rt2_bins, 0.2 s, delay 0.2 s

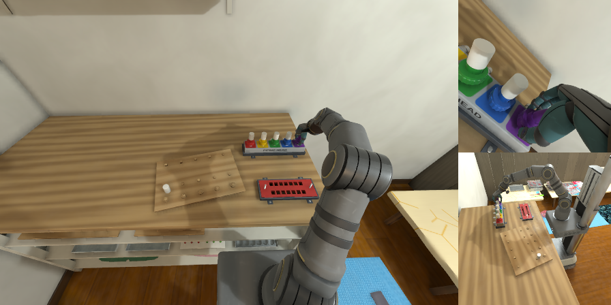R 596 -182 64, 0 0 -100, 100 -7 0, 27, tips 13 19 104, 20 58 105, 5 59 105. Base. Camera 21 156 583, 70 -2 -72, -3 -100 0

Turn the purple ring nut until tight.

0 128 128 127 128 128 58 217 128 128 128 128 128 128 128 128 128 128 128 128
